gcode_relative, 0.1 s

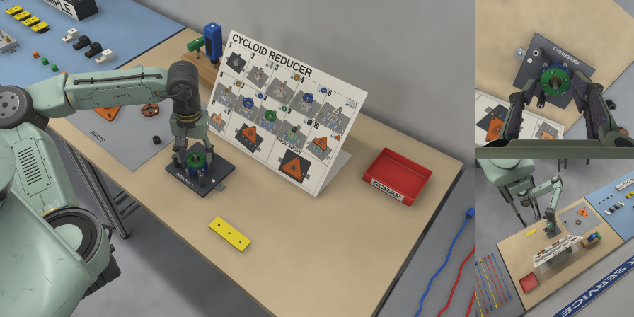R 608 81 71, 0 0 -100, -49 87 0, 62. Base. Camera 198 -431 831, 48 42 -77, 64 -76 -2

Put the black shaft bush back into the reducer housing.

G91 G1 X0.4 Y10.5 Z9.2 A-0.1 B0.0 C-0.5 S59.2
